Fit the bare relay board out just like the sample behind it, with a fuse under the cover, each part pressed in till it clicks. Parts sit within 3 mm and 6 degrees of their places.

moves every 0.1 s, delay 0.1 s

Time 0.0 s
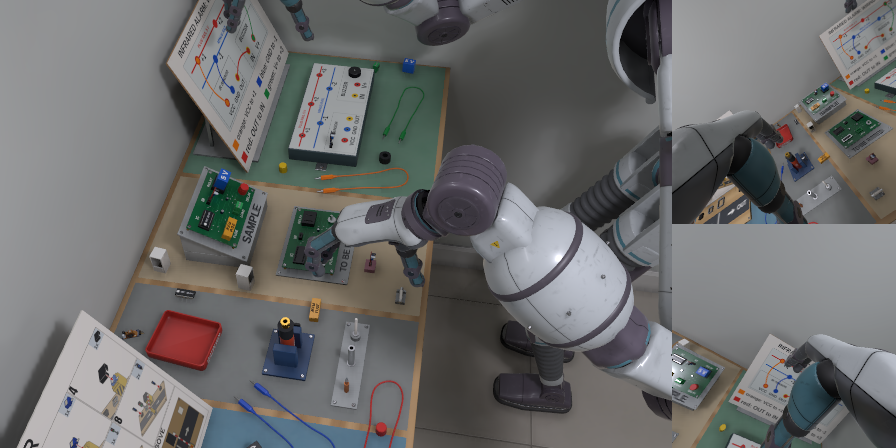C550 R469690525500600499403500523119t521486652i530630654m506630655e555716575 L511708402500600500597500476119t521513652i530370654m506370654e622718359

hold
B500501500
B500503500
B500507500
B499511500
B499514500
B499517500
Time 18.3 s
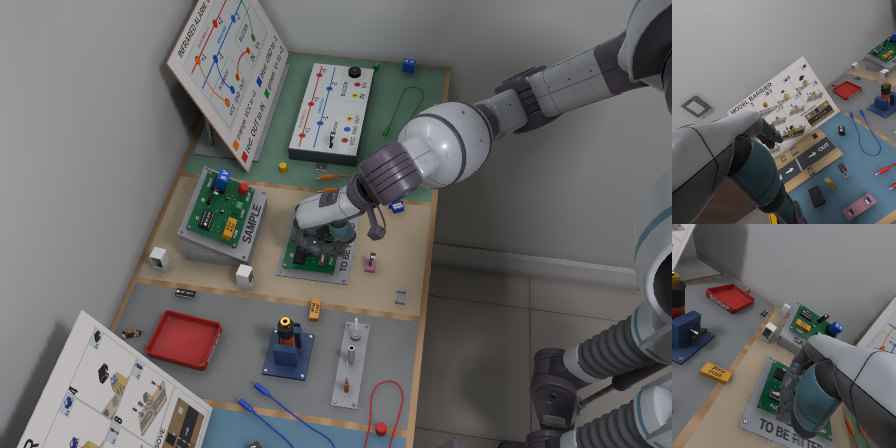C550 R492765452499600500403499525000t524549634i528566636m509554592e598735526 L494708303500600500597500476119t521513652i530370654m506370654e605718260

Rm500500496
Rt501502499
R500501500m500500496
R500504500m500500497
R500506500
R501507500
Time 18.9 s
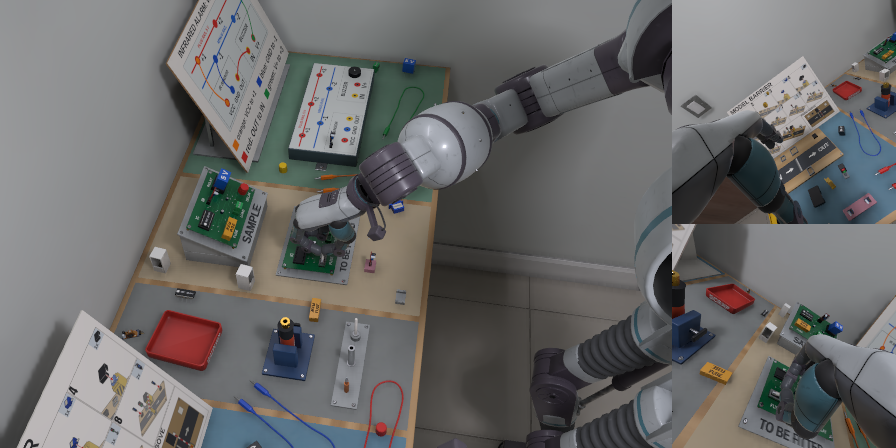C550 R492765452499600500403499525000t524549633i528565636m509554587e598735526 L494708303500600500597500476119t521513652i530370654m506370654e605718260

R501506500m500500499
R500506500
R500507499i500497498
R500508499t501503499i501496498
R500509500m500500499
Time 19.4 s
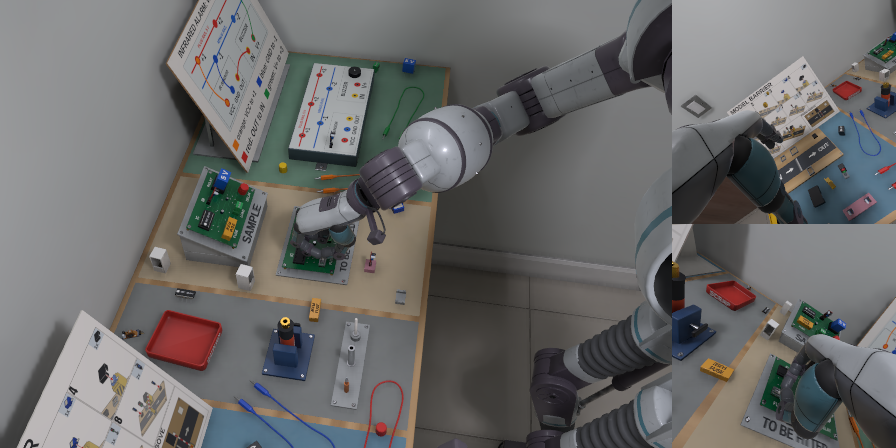C550 R492768452499600500403499525000t524549632i528565635m509554586e599736526 L494708303500600500597500476119t521513652i530370654m506370654e605718260

R500500500
Rt500503500
hold
hold
Rm500500499
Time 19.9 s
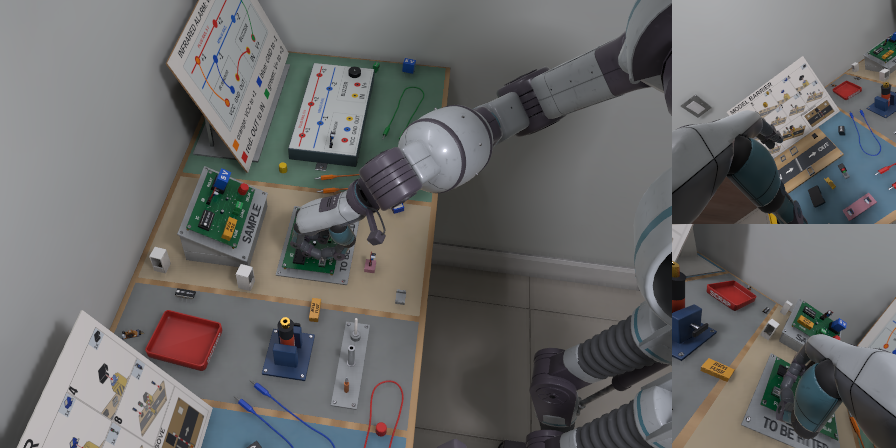C550 R492768452500600500403500525000t524549632i528565635m509554585e599736526 L494708303500600500597500476119t521513652i530370654m506370654e605718260

Rm500500498
Rm500500499
R500498500
R500494499
R499490486t501499500i500501499m500500502
R498490471500499501500t500492501i498509500m500500506
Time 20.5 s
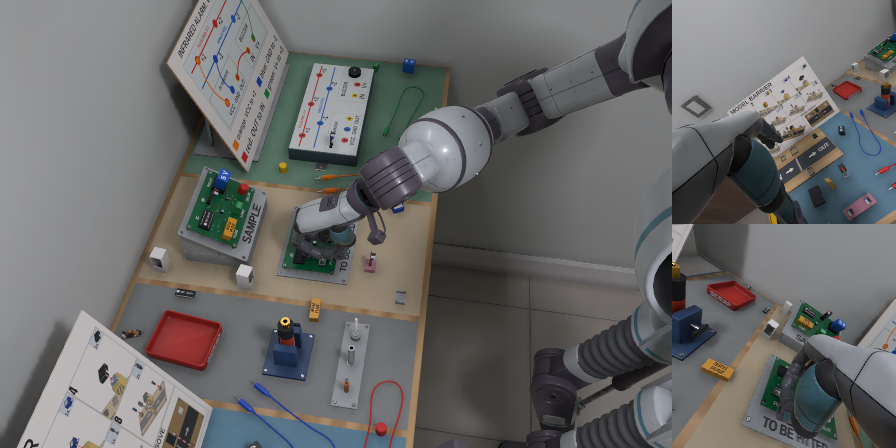C550 R492767452499600500403500525000t524549633i528565636m509554583e599736526 L494708303500600500597500476119t521513652i530370654m506370654e605718260

R497493457500498502500t500487501i498515500m500501508e479511472
R496496452500498502500t500488500i498514500m500500507e478511469
R496498457e481509471
R497498468500499501500e486506477
R499499484
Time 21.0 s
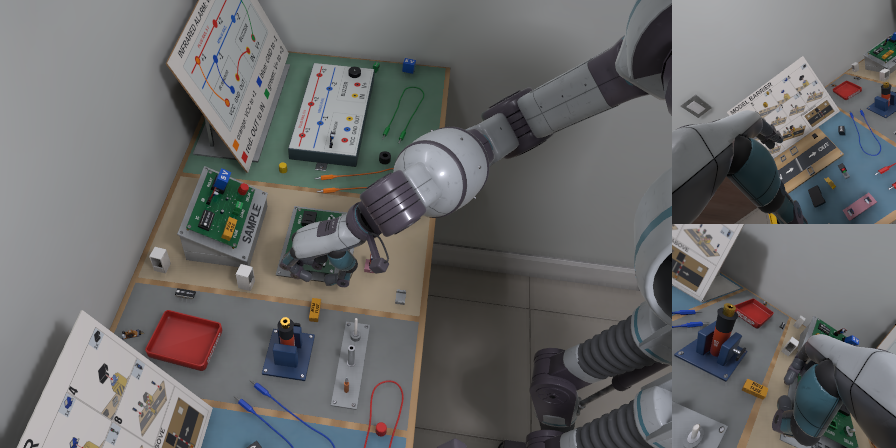C550 R491763433497600500403497522011t524536633i526580635m509554592e590741513 L494708303500600500597500476119t521513652i530370654m506370654e605718260

hold
hold
hold
R500501500
hold
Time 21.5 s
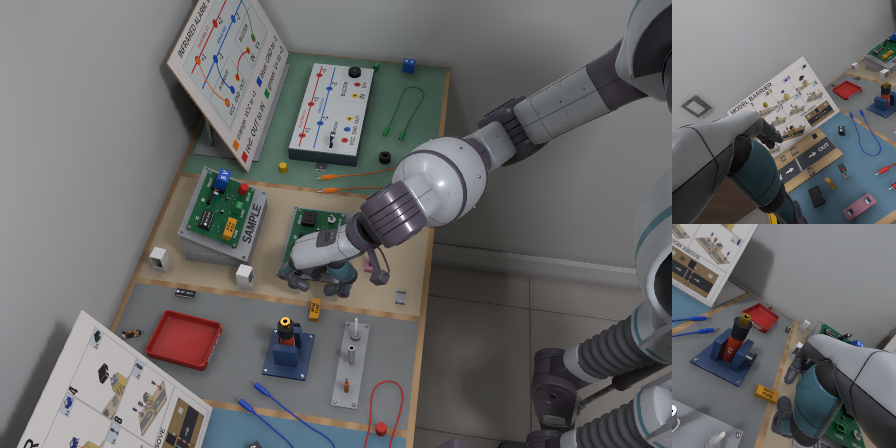C550 R490763429497600500403497522012t524535633i526581635m509554593e588742510 L494708303500600500597500476119t521513652i530370654m506370654e605718260

hold
hold
R500501499
R499502498
R499504496
R498504496501499500500
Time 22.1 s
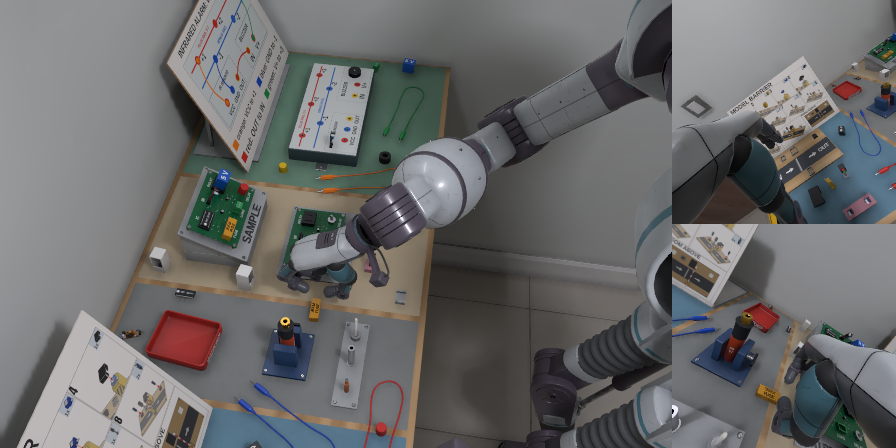C550 R490764428497600500403497522012t524535633i526581635m509554593e589742510 L494708303500600500597500476119t521513652i530370654m506370654e605718260

R499505495
R498504496
R499505495
R499504496
R499505496
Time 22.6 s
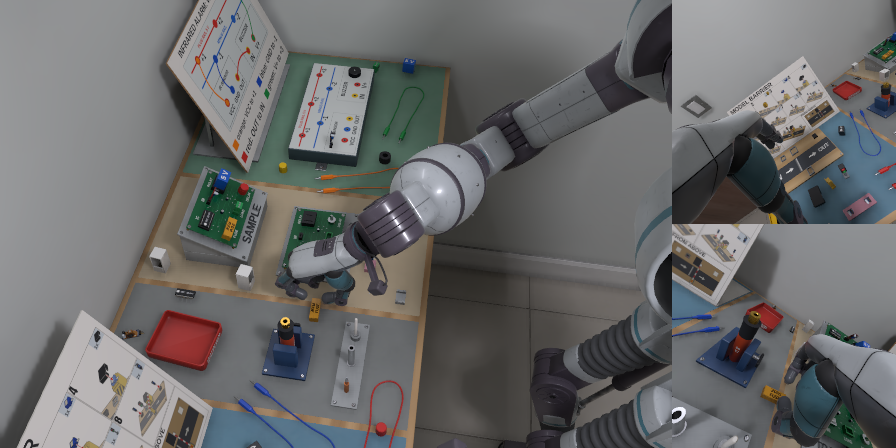C550 R489766426497600501402497521012t524535633i526581635m509554593e588742508 L494708303500600500597500476119t521513652i530370654m506370654e605718260

R499504496
R499505496
R499505498
R499506499
R500506500
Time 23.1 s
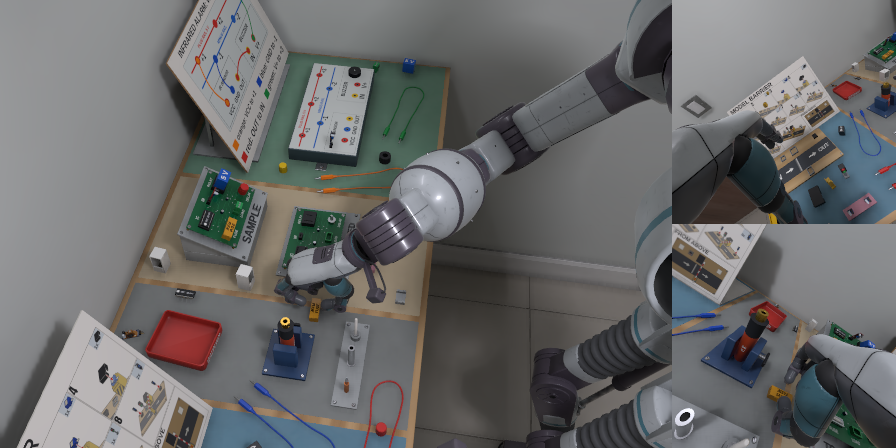C550 R489769424497600501402497521012t524535633i526581635m509554593e588743506 L494708303500600500597500476119t521513652i530370654m506370654e605718260

R500506500
R500506500
R500506500
R500507500
R500506500
